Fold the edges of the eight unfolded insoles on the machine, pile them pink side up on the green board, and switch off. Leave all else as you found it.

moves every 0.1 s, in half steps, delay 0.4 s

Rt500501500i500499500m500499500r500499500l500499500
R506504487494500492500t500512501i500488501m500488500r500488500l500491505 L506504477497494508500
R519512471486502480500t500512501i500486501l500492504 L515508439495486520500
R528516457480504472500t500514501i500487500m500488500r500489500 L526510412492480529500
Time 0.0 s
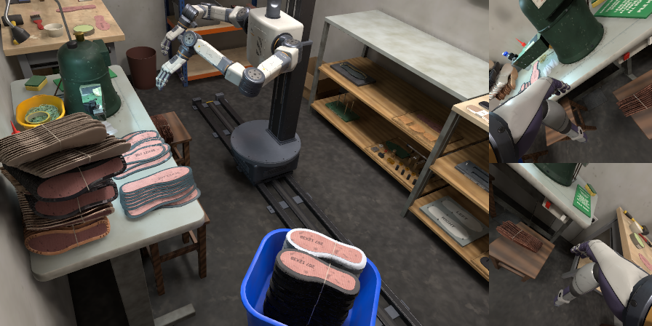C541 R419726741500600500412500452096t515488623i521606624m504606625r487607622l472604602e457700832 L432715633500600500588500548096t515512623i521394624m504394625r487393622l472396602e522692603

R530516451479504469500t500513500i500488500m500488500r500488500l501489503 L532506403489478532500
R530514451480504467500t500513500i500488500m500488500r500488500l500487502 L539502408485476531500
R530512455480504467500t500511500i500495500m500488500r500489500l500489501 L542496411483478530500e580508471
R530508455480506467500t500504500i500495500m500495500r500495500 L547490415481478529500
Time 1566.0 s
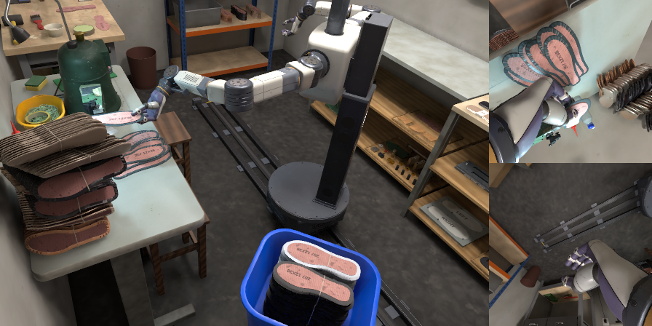C541 R573705802427531561524595480021t515529624i521564625m503565625r488565622l472567609e677664750 L413698538428489432505401511000t514464624i521449626m504448624r487450621l472451609e508664529

L498506506500502500500
L497502508
L499500510
L498500512
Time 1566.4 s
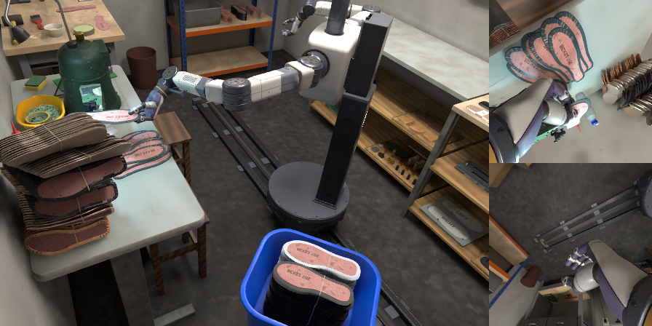C541 R573705802427531561524595480021t515529624i521564625m503565625r488565622l472567609e676664750 L411700541427488432506401511000t514464624i521449626m504448624r487450621l472451609e507664530

L496500511
L497500509
L496502511
L496502511
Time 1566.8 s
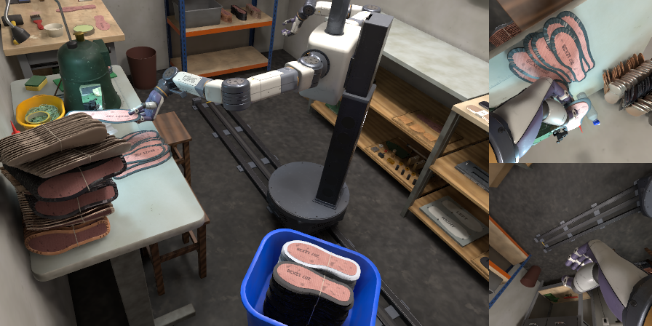C541 R573705802427531561524595480021t515529624i521564625m503565625r488565622l472567609e677664750 L411700542427488433506401511000t514464624i521449626m504448623r488450621l472451609e507665531

L498502512500502500500
L506500508
L514500507
L519500507
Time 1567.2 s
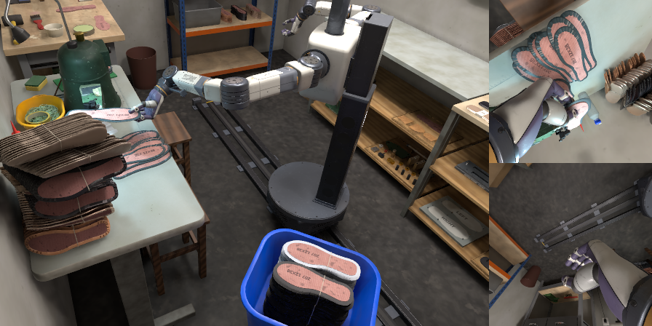C541 R573705802427531561524595480021t515529624i521564625m503565625r488565622l472567609e677664750 L410700545427488433506401511000t515464624i521450626m504449623r488450621l472451609e505665533

L523502508t503485495r500499500
L519500511500498500500
L520500509
L520500505500502500500
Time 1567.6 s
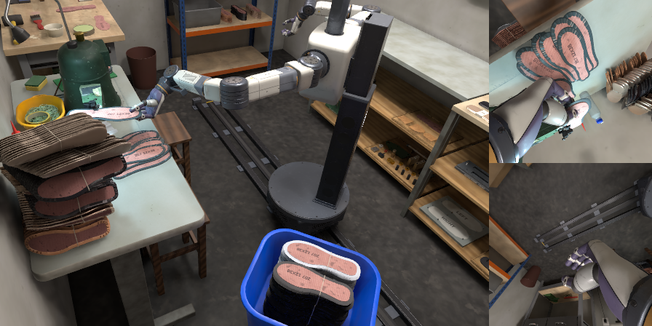C541 R573705802427531561524595480021t515529624i521564625m503565625r488565622l472567609e677664750 L412700547426488433506401511000t514464624i521450626m504449623r488450621l472451609e506665532

L522502499500504500500
L522500491500508500500
L522500486500512500500
L520500479500514500500
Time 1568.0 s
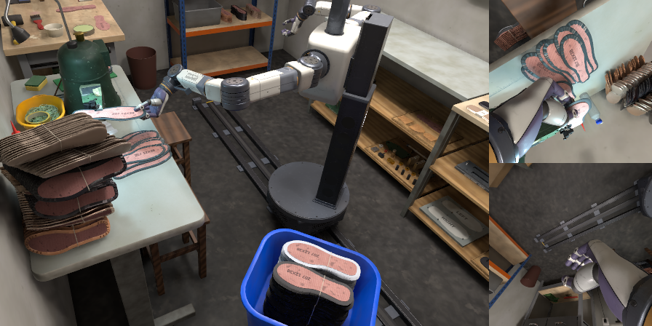C541 R573705802427531561524595480021t515529624i521564625m503565625r488565622l472567609e677664750 L415700548427488433506401511000t514464624i521450626m504449623r488449621l472451609e506665532

L521500478500516500500
L520500473500518500500
L521500469498520499500
L518500462500522500500
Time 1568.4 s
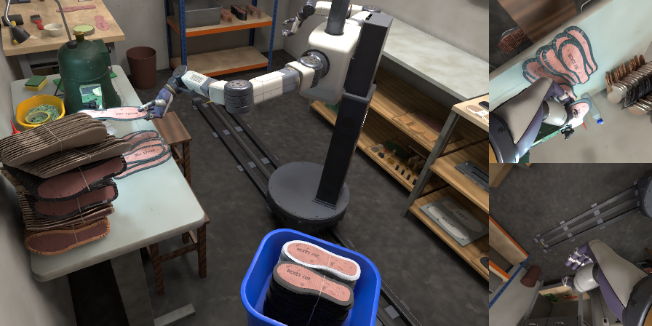C541 R573705802427531561524595480021t515529624i521564625m503565625r488565622l472567609e677664750 L419700547423488437507401510000t514464624i521450626m504449623r487449621l472451609e510665527

L513500456500524500500
L509502450500526500500
L506502447500530500500
L503502444500532500500
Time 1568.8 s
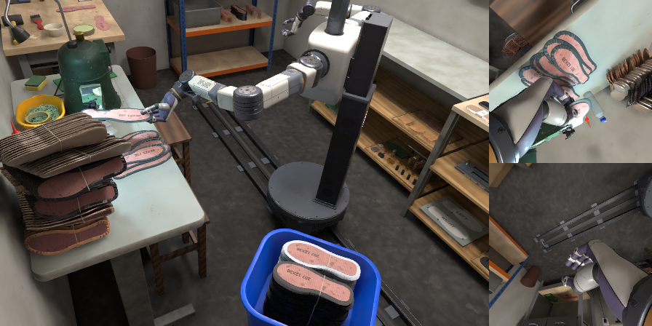C541 R573705802427531561524595480021t515529624i521564625m503565625r488565622l472567609e677664750 L422700543416489447507401510000t514464624i521450626m504449623r487449621l472451609e519665518

L498498444500532500500
L494500443498530499500
L489500445500530500500
L490502454500526500500
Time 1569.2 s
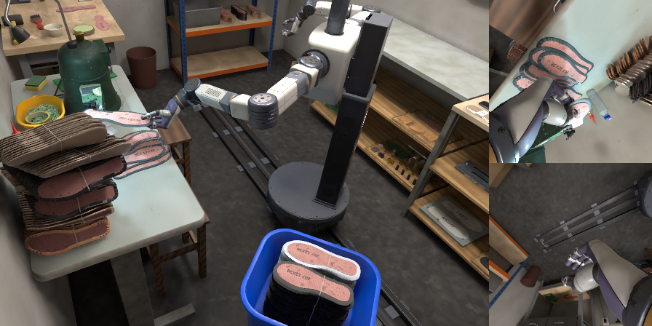C541 R573705802427531561524595480021t515529624i521564625m503565625r488565622l472567609e677664750 L424701533407489465509401508000t515464624i521450626m504449623r487449621l472451609e535667506

L489500464500522500500
L492502470498518499500e516506497
L490500473500516500500
L491500476500512500500
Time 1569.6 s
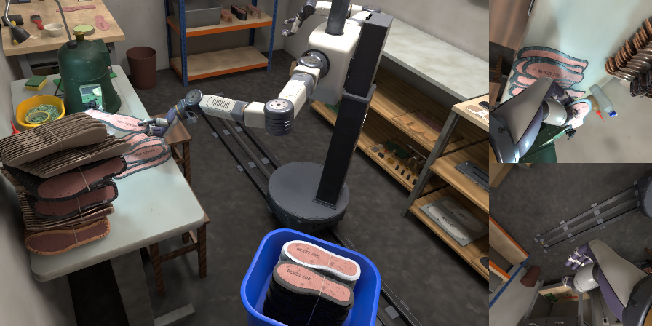C541 R573705802427531561524595480021t515529624i521564625m503565625r488565622l472567609e677664750 L423700524402489483510401506000t515464624i521450626m504449623r487449621l472451609e544667503

L490498480500512500500
L491502482500510500500
L491500484500510500500
L493502485500510500500
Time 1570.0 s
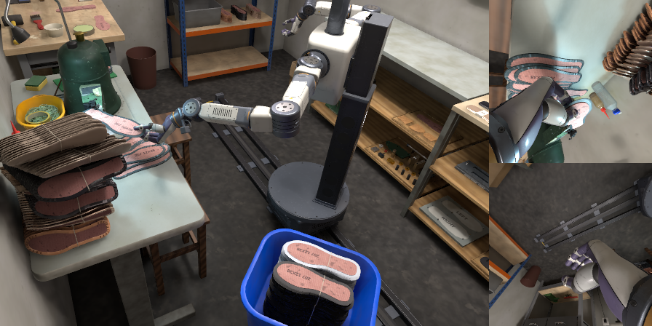C541 R573705802427531561524595480021t515529624i521564625m503565625r488565622l472567609e677664750 L420700517401488497511401504000t515464624i521450626m504449623r487449621l472451609e548668501

L493500485500512500500
L493500485500510500500
L492498487500508500500
L491500488500508500500
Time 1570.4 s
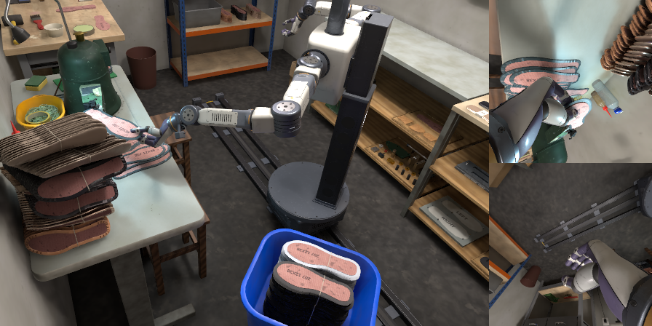C541 R573705802427531561524595480021t515529624i521564625m503565625r488565622l472567609e677664750 L419700514401489503512401504000t515464624i521449626m504449623r487449621l472451609e548667501

L491500488500508500500
L493500489500508500500
L493500489500508500500
L493500489500508500500
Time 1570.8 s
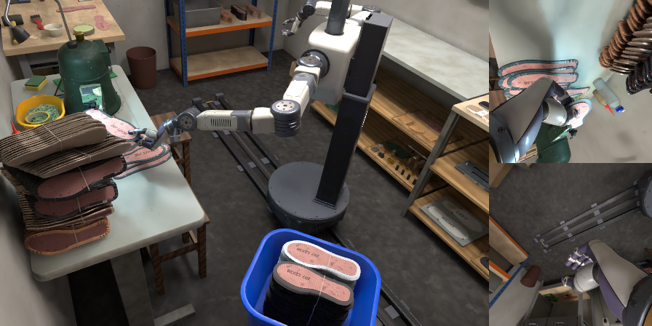C541 R573705802427531561524595480021t515529624i521564625m503565625r488565622l472567609e677664750 L417700512401488510512401503000t515464624i521449626m504449623r487449621l472451609e547666501

L491500488498508499500
L489500488498508499500
L489502488500510500500
L489502488500510500500t502487496i500509497
